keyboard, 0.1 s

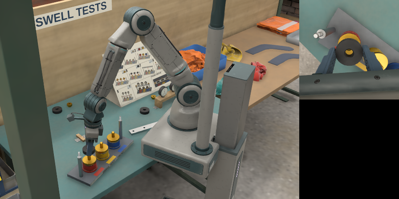R -231 1005 1232, -17 99 -3, -18 0 98, 50. Base. Camera 1967, 1 53 85, 100 -2 0

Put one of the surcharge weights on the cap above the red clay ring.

> f4 x10
